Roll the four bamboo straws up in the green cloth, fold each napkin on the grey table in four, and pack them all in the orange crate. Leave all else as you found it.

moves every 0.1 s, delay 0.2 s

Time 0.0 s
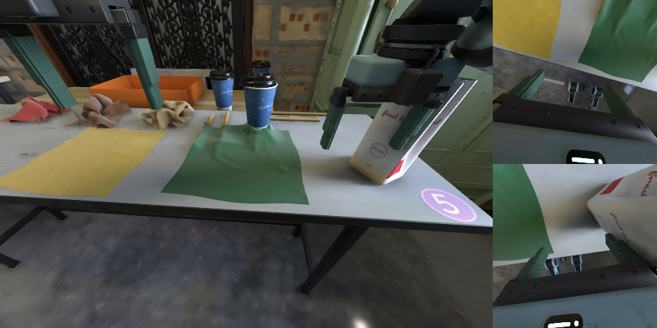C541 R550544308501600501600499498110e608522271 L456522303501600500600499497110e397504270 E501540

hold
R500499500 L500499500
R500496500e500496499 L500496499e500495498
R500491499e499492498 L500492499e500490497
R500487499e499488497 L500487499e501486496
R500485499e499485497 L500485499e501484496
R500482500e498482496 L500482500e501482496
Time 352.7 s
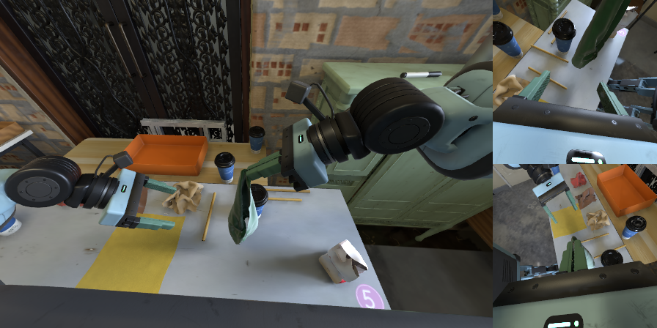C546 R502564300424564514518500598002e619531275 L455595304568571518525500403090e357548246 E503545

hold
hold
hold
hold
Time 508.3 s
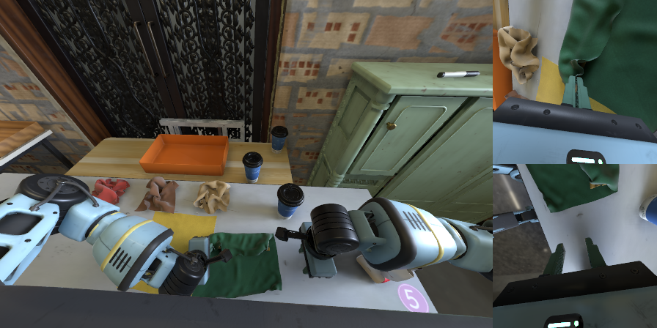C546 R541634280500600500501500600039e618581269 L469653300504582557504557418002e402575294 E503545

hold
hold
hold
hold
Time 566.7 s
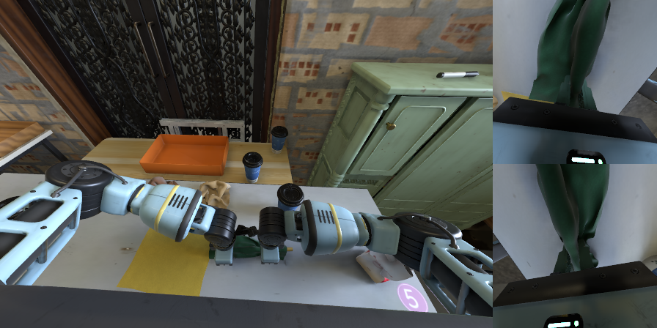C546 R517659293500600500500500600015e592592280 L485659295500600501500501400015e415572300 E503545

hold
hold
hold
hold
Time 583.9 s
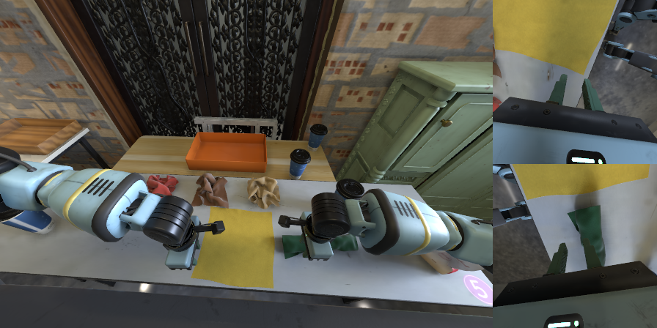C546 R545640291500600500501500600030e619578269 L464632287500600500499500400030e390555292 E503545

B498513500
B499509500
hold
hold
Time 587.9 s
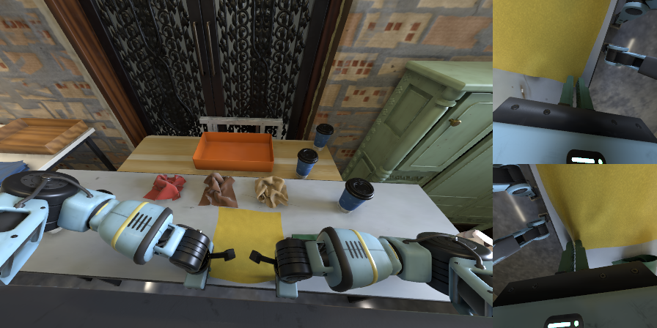C546 R526659274500600501509499600004e603596271 L469659282500600500491500400008e400573294 E503545

R502503503 L499504503
R501503503 L499504504
R501503503 L499504504
hold
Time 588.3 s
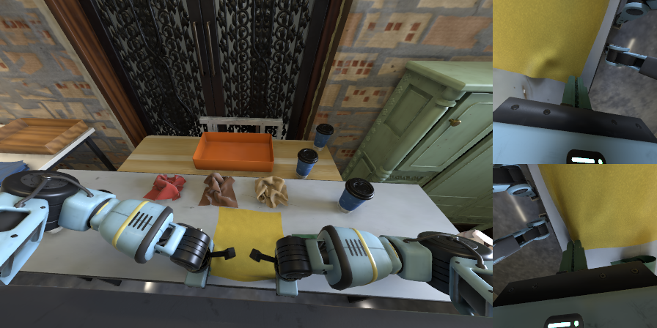C546 R526659275499600500509500600001e603596271 L469659283500600500491500400003e400573294 E503545

R501502502 L499503501
R501497503 L499498502
R500491503e500493505 L499491503
R499485503 L500486503
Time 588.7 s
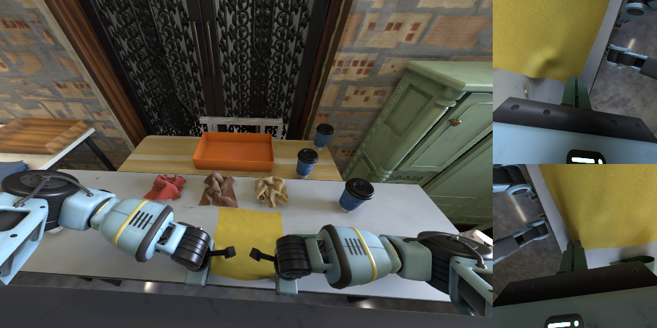C546 R526659276500600500509500600001e603596271 L469659283500600500491500400002e400572294 E503545

R499485503 L500486502
R500491501 L500491501
hold
R500500500
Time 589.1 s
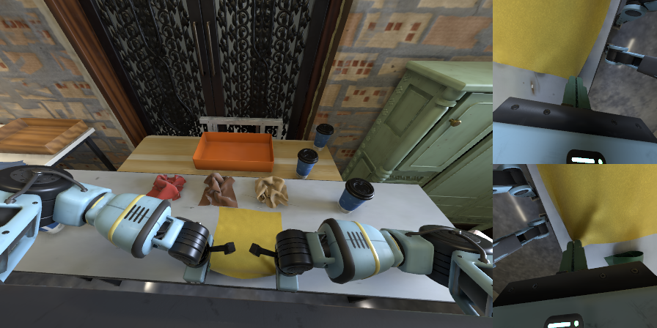C546 R526654277500600500509500600001e603593273 L469655284500600500491500400001e399569294 E503545

hold
hold
hold
R501489505 L500488505
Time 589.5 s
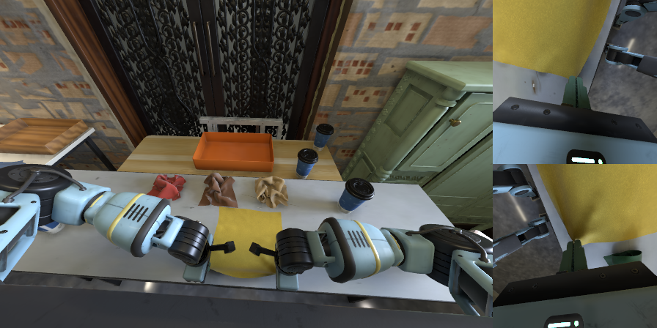C546 R526654277500600500509500600001e603593273 L469654284500600500491500400001e399569294 E503545

R502478510 L500477511
R502474513 L500474515
R501477515 L501477516
R501479519498500500500 L502479520499500501500e501481504
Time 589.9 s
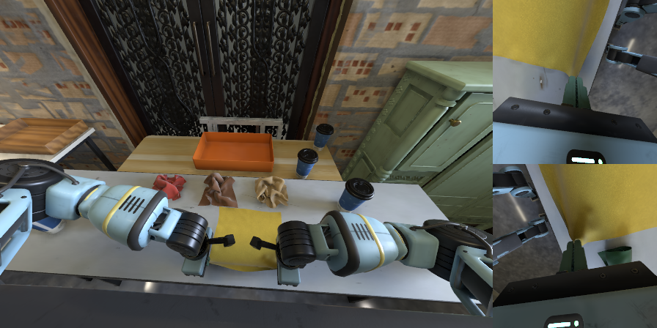C546 R527648280500600500509500600001e604590274 L469647287500600500491500400001e398565295 E503545

R502482522497500500500 L502482522498500501500e502482504
R503484523497500500500 L502485524497500500500
R502487524497500500500 L502488525497500500500
R502489526498500501500 L502490527497500501500
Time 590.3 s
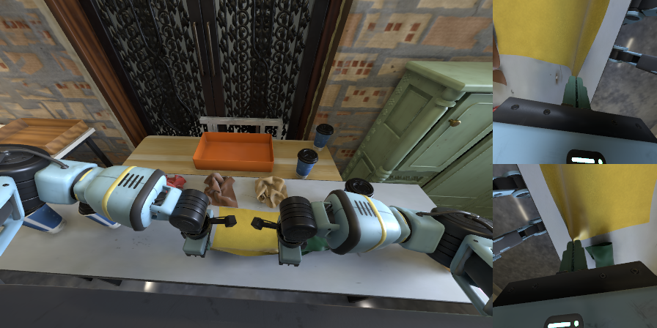C546 R527640287500600498509502600001e604585278 L470639295500600499491499400001e397558296 E503545

R503493527498500501500 L502494527497500501500
R503497527497500500500 L503497528498500500500
R503500527497500500500 L503500529498500500500
R502503527498500500500 L502504528497500501500
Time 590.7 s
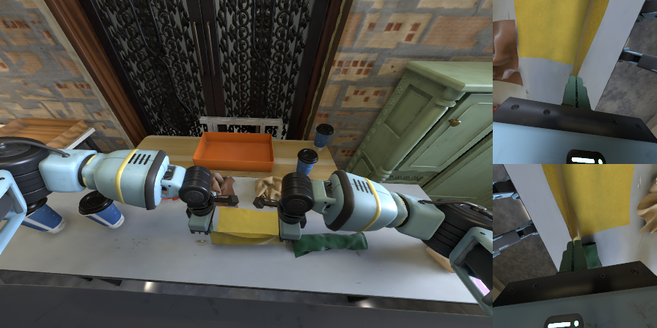C546 R529635300499600494509507599001e603581281 L471635307500600493491493401001e399555297 E503545

R503506527498500501500 L502507527497500501500
R503510526498500501500 L502510526498500500500
R502512524497500500500 L502513526498500500500e515506506
R502516522497500500500 L502517524498500500500
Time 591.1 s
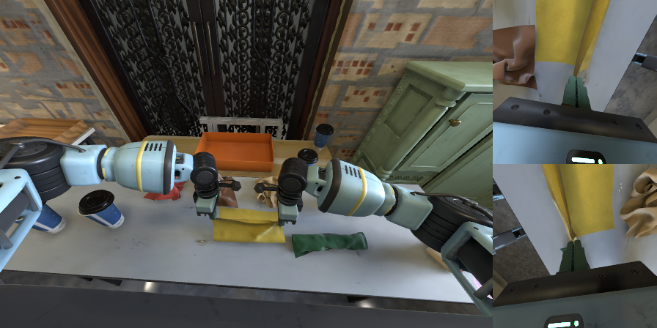C546 R530636310499599490509510599001e600580283 L472636318499599489491489401001e404556299 E503545

R502518521498500500500e489501505 L502519522498500501500
R503519518498500500500 L502519518498500501500
R502519516498500500500 L501519516498500500500
R501520512 L500520512498500500500
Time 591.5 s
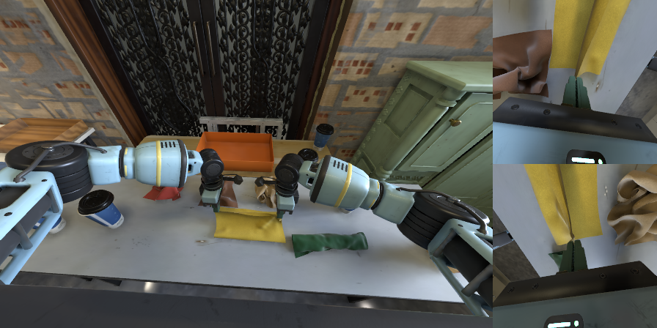C546 R531644321499599485509515598001e595581285 L474643329499599485491485402001e411560301 E503545

R500517509499500500500 L500518509
R501510505 L501511505
R501504501 L500503502500500500500
L500500500
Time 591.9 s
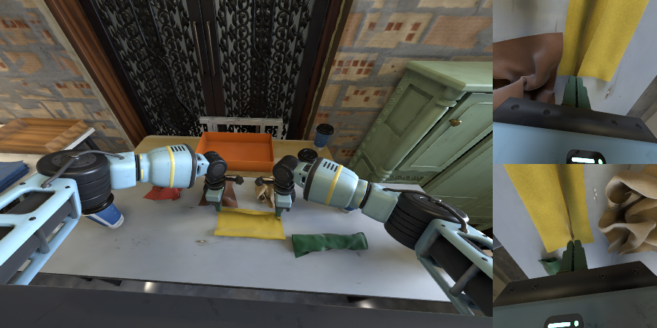C546 R531651326499598482509518598001e590583286 L474651334499598482491482402001e417566302 E503545

hold
R500501500 L500501500
R501504502498500500500 L501504501499500500500
R502507504497500501500 L501507502498500501500
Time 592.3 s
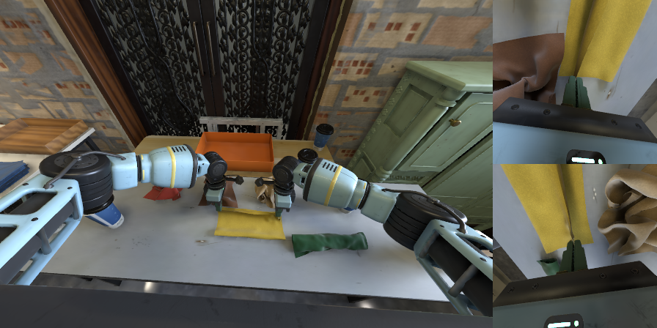C546 R531652326499598482509518598001e590583286 L474651334499598482491482402001e417567302 E503545

R502509505497500501500 L501509503497500501500
R501510505498500500500 L501509503497500500500
R501510504498500500500 L502509503498500500500
R502508504498500500514 L501508503498500500508
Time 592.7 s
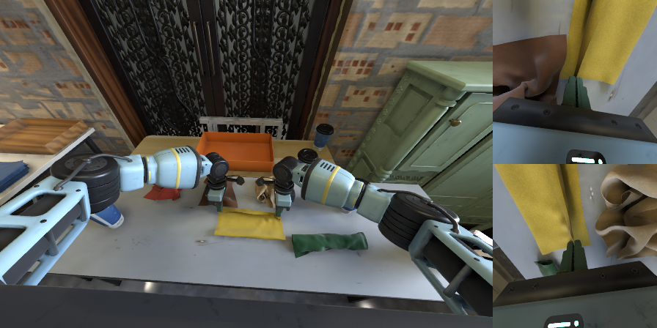C546 R532655328498598479508522597001e587584286 L474654335498598479491478403001e420569302 E503545

R502505504498500500508 L501505502
R501501502499500500510 L501502501499500500509
R500499501 L500500501
R500498502 L500499501
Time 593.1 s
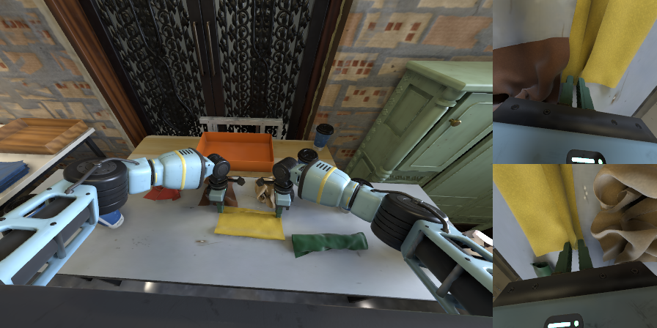C546 R533658329498597476508525597009e584585287 L475657336498597476491476403016e424572302 E503545

R500495503 L500495503
R500491504 L500491505
R500489505 L500489506
R501488504501500500504 L499489504501500500504
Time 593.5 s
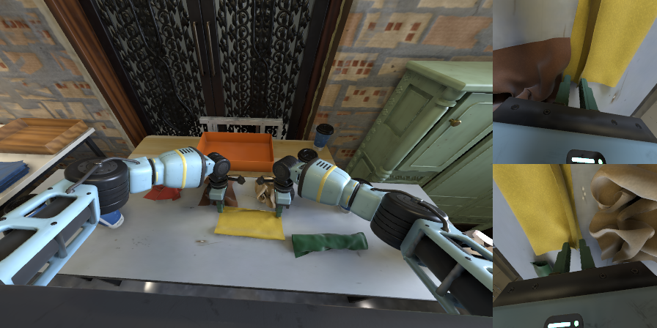C546 R533656330498597476508524597018e584585287 L475656337498597476491475403018e424572302 E503545

R504482498505500499500 L497482499505500500500e485483502
R508475491508500499507 L494475493508500500504e472475500
R510471487510500499500 L494471490510500499500e468474497
R509473488509500499500 L494473490510500499500
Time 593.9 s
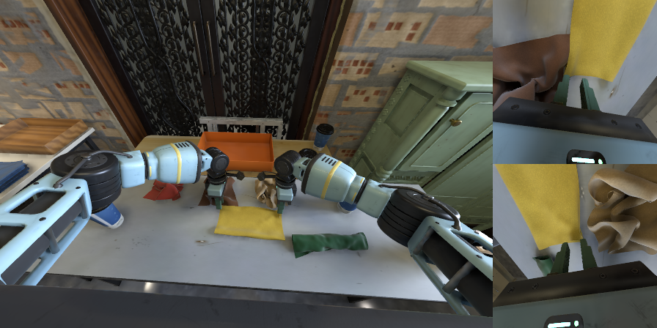C546 R534649330499598481508519598026e587582287 L474649337498598480491480402026e421567302 E503545

R505484493506500500500 L496483494506500499500
hold
R500500500 L500500500
hold
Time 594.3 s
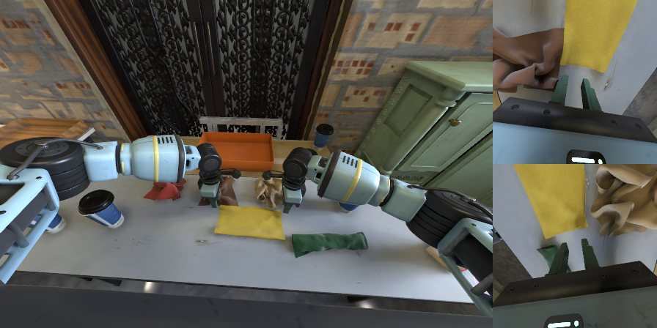C546 R537640326499600492509508599026e599578285 L472640334500600492491492401026e410558302 E503545

R501499499 L500500500500499500500
R505499497 L500502499500493500500
R510498495e510495496 L501503498500486501500
R513496494501500500500 L502503497501483501500
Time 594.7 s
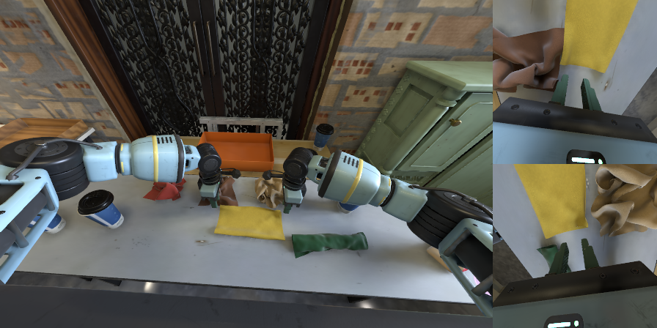C546 R537640326499600492509508599026e599578284 L472640334500600492493492401026e410558301 E503545

R513495494 L502503496501483501500
R512497493501500500500 L501504496501483501500
R512496494 L501503497501483500500
R512496494501500499500 L501503497501482500500
